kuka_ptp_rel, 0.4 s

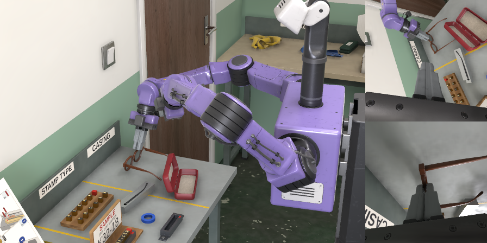R joints 95 38 66 58 106 73 85, 662 -254 69, 13 39 -91, -99 13 -9, 5. L joints 150 39 52 120 117 31 -89, 477 0 334, 42 -64 -64, -35 53 -77, 0. Torso joints 732. Base. Camera -28 1593 1074, 25 -87 -42, -96 -27 -1

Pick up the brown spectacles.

R: PTP_REL {A1 2.72, A2 -4.28, A3 0.38, A4 -7.46, A5 2.72, A6 10.59, A7 5.89}
R: GRIP(6.0)
L: PTP_REL {A1 -0.07, A2 0.02, A3 0.01, A4 -0.06, A5 0.02, A6 0.02, A7 -0.08}
L: GRIP(0.3)
